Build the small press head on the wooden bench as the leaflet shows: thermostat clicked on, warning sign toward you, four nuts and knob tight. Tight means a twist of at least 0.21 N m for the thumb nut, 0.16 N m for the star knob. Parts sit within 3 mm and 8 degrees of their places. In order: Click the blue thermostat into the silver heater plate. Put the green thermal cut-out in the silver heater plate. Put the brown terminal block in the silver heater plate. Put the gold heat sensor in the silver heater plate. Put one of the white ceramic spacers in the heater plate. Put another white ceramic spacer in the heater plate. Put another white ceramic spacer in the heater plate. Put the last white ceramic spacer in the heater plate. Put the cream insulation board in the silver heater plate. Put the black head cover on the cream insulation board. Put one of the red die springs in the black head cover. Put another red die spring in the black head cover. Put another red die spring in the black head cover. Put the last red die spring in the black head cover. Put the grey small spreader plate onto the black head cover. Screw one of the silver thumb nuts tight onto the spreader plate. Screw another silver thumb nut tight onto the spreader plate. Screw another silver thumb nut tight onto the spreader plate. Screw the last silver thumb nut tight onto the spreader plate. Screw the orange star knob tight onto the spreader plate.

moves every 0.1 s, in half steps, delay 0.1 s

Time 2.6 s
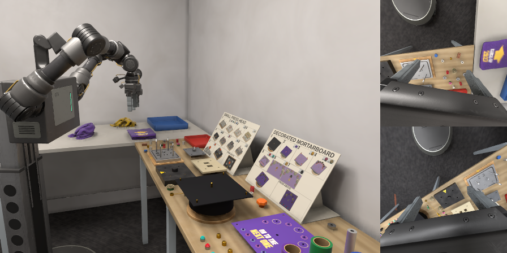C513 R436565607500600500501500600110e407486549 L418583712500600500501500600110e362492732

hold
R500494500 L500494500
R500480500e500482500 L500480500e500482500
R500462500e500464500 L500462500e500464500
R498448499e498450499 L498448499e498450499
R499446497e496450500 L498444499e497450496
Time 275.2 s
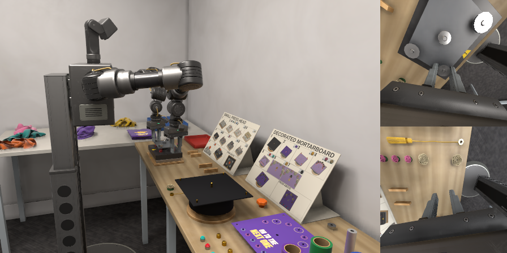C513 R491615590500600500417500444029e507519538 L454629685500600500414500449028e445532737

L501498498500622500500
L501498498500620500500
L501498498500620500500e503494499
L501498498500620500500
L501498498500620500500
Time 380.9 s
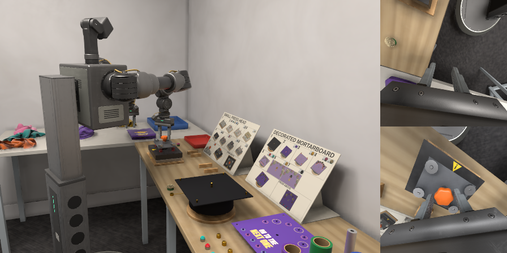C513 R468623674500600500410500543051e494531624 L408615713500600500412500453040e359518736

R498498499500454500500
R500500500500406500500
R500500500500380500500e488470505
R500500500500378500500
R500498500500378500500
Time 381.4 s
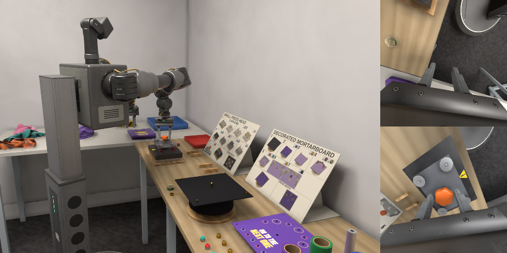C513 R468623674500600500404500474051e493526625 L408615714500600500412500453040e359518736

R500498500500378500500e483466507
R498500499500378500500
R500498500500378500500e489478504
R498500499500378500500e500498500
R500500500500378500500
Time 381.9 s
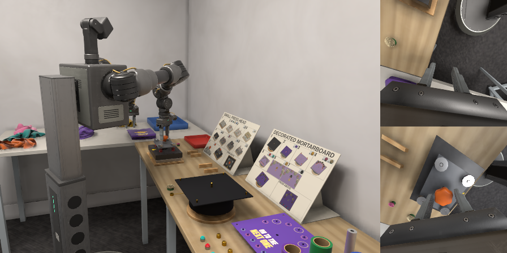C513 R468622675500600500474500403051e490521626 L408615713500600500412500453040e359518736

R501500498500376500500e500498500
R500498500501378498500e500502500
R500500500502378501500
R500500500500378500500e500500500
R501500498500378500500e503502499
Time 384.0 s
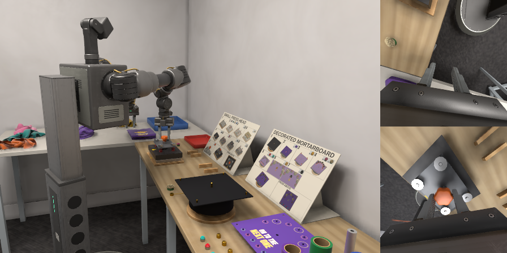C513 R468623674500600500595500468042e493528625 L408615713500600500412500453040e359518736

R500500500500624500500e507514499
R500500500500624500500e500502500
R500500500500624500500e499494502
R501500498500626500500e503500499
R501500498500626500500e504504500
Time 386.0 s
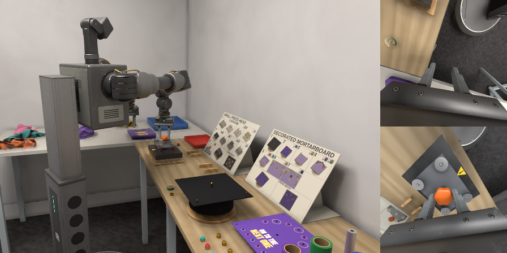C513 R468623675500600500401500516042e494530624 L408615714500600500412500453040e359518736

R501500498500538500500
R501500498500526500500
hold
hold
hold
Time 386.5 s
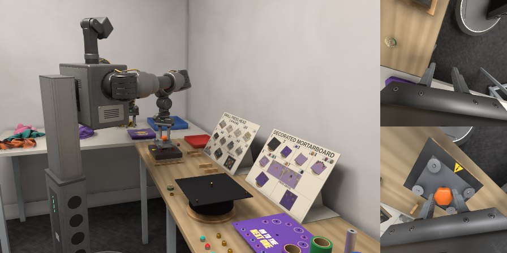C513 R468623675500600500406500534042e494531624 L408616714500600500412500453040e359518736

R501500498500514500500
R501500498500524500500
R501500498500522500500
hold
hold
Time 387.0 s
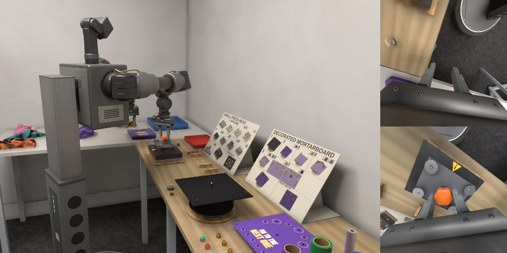C513 R468623675500600500410500544042e494532624 L408615714500600500412500453040e359518736

hold
R501500498500502500514
R501500498500502500511
hold
hold
hold
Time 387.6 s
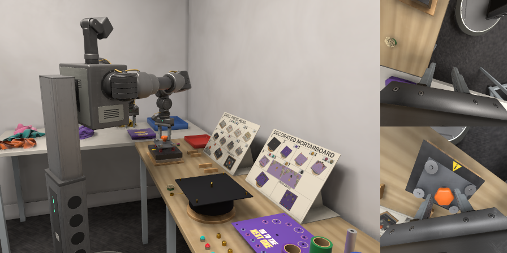C513 R468623674500600500411500545053e494532624 L408615713500600500412500453040e359518736

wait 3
R500472500
R496442498500496500500e498442499
R479406492500472500500e495406496
R460394483500444500537e487398496
R444396477499422502500e480406495
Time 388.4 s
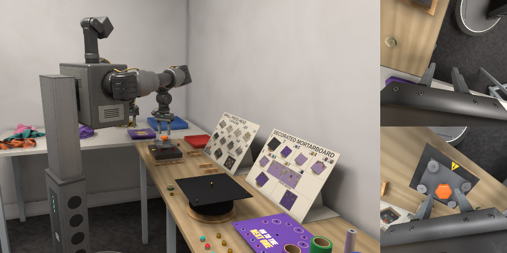C513 R466610674500600500406500534053e494517623 L408616714500600500412500453040e359518736

R442412478498416499500
R450436480498428499500
R465458485498450499500
R483480494499476502500
R495494497499490502500
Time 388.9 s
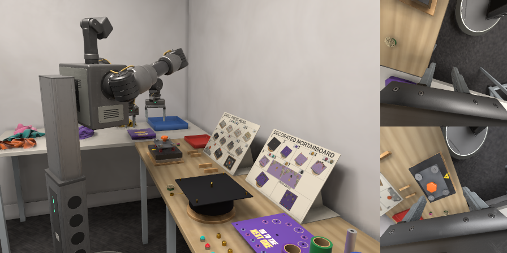C513 R454593669501600500402501479090e489504623 L408615713500600500412500453040e359518736

hold
hold
R500500500
hold
hold
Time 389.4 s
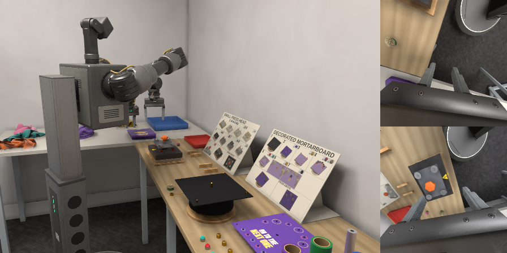C513 R454593669500600500403500477090e489504623 L408615713500600500412500453040e359518736

hold
hold
hold
hold
hold
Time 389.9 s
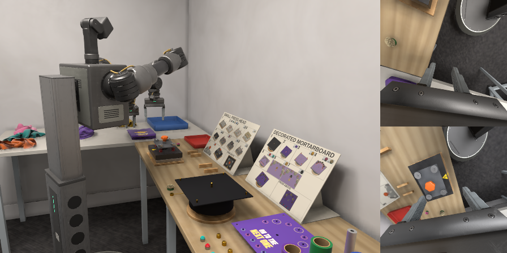C513 R454593669500600500403500477090e489504623 L408615713500600500412500453040e359518736

done
